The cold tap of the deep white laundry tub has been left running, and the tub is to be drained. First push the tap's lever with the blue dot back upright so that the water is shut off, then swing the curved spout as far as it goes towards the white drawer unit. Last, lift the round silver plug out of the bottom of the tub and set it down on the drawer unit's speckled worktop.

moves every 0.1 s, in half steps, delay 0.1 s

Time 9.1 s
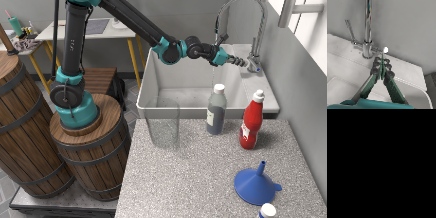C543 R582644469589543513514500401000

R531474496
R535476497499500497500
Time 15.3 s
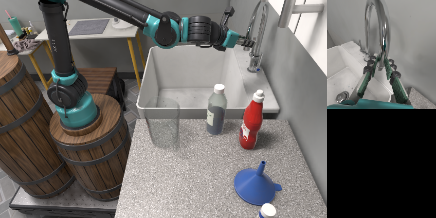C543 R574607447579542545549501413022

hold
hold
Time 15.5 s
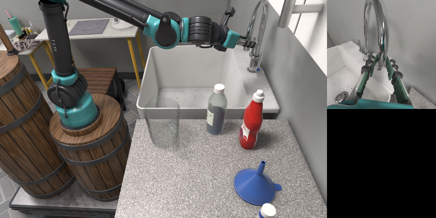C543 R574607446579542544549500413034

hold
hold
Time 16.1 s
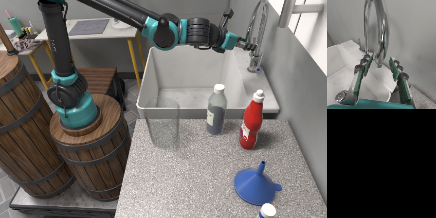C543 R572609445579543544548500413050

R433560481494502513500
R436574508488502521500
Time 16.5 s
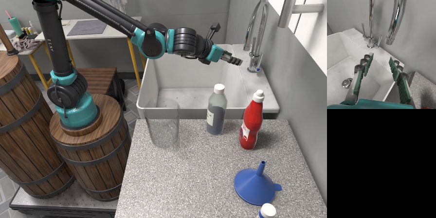C543 R559624444574554540547500412050

R460582560484504533500
R461582563484504533500
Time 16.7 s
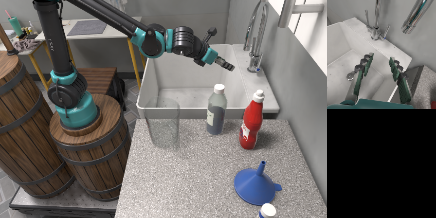C543 R555633450568564535546500411050

R463582564484504533500
R463582564484504533500
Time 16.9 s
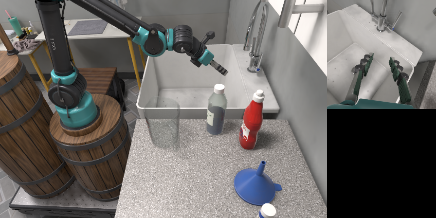C543 R550643457561574530544500410050

R461582563484502533500
R462582561484502533500
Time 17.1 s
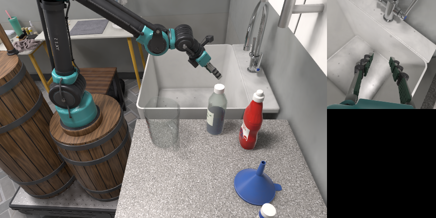C543 R546652464552582524542500409050

R462582561487504531500
R463582564487504531500
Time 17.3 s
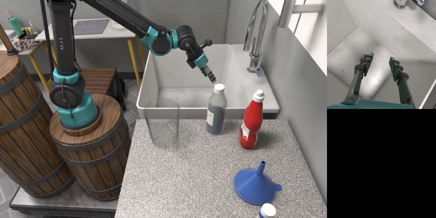C543 R542661470542589519541500409050

R461582563486502533500
R462582561486502533500
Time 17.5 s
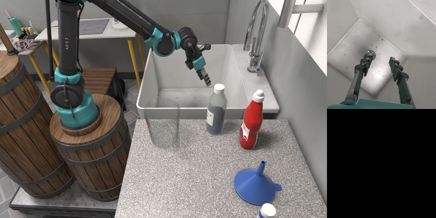C543 R538671477532594513540500408050

R465582560489504532500
R468586555490504528500
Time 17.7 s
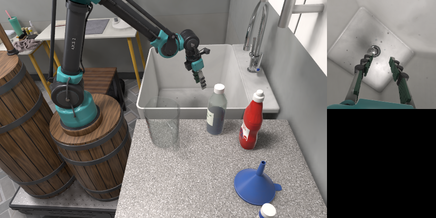C543 R534680484521597508539499408050

R472592545492502525500
R476598538493502521500
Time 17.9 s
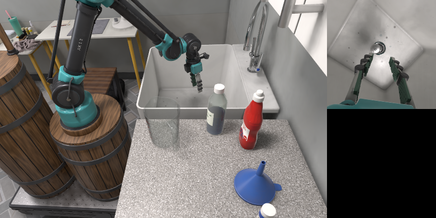C543 R531690490511599504537499407050

R481600530496502518500
R487600519498500512500
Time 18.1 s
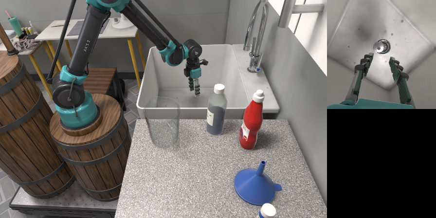C543 R529702493504600501536499407050

R492590510499500508500
R496564505
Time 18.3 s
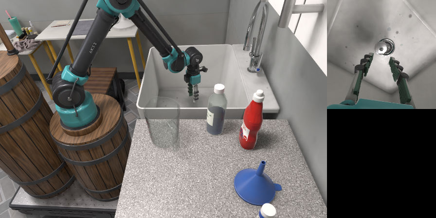C543 R528713495501600500536500407050

R497536501
R498512499
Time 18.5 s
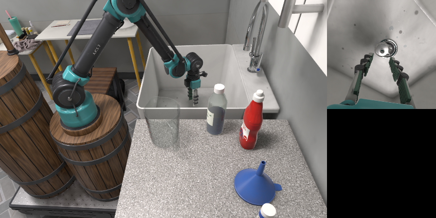C543 R527719496500600500536500407050

hold
hold
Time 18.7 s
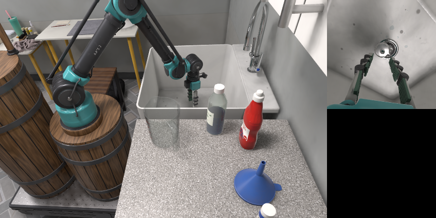C543 R527720496499600500536500407050

hold
hold
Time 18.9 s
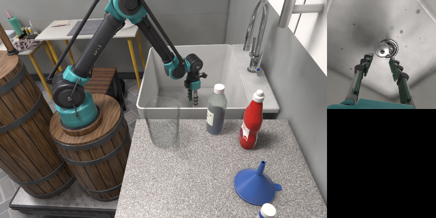C543 R527720496499600500536500407050

hold
R501496498
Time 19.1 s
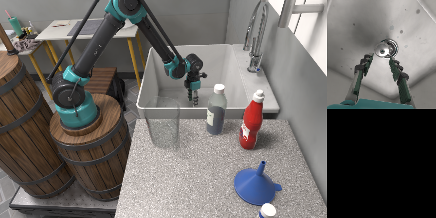C543 R527720496499600500536500407050

hold
hold
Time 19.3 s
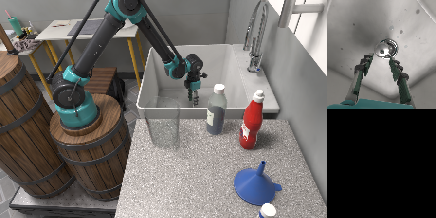C543 R528720495499600500536500407050

hold
R500510500
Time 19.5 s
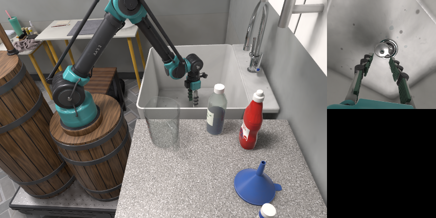C543 R528720495499600500536501407050

R500524500
R500538500
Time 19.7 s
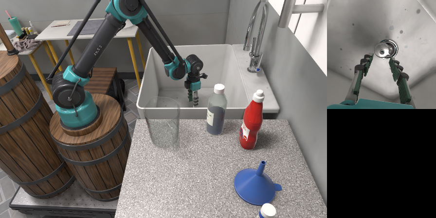C543 R528722495499600500536501407050

R501546498
R501542498
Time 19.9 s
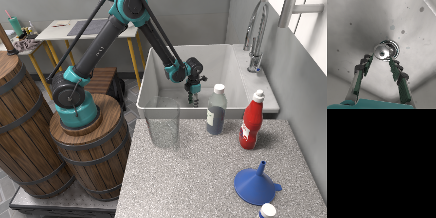C543 R528727495500600500536500407050

R498532499500500500460
R498524499500500500460
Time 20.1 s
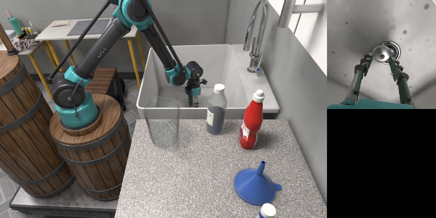C543 R528732495500600500536501407050

R500520500500500500460
R500510500
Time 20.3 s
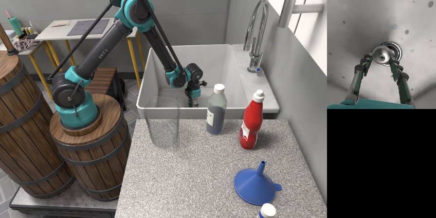C543 R528735495500600500536500407050

R498502499500500500460
R498496499500500500460
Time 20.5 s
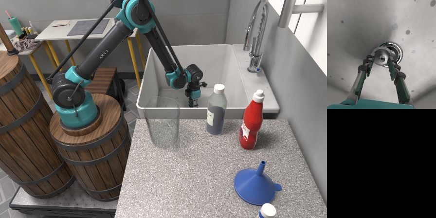C543 R528736495499600500536500407033

hold
hold
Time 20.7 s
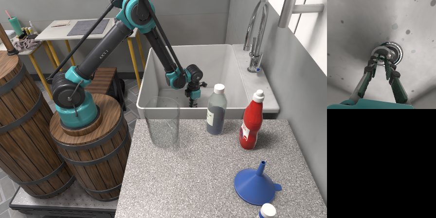C543 R528736495499600500536500407019

hold
hold
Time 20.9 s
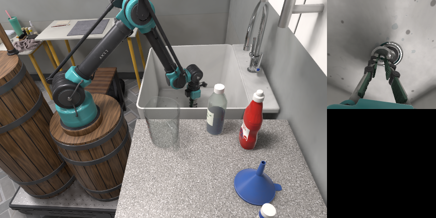C543 R528736495499600500536500407019

hold
R498482499
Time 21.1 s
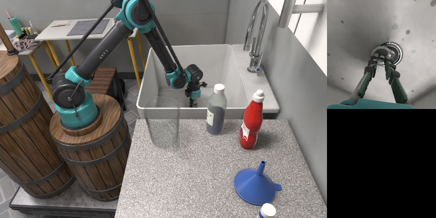C543 R528736495499600500536500407019

R499464497
R498438495
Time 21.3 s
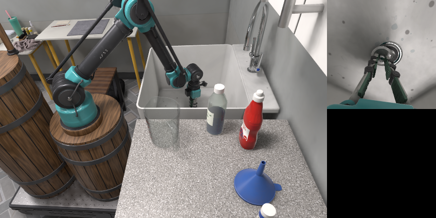C543 R528733495499600500536500407019

R496414488501502498500
R490402473501506498500
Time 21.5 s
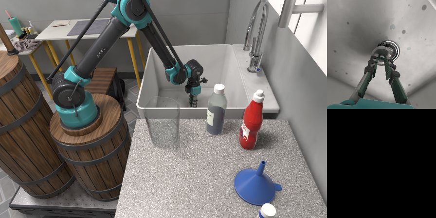C543 R528726495499600500536500407019

R485402457500510500500
R481406445500512500500
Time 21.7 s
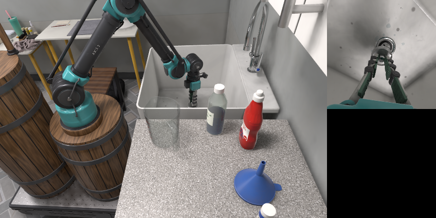C543 R527715491500600500533501406019

R478410440498512499500
R479410438498512499500
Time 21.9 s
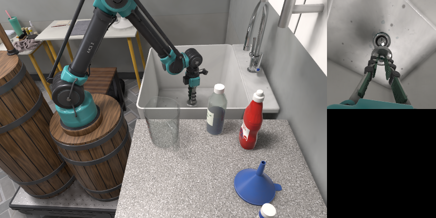C543 R525706485499600500529501404019

R479410438500512500500
R479410438500514500500
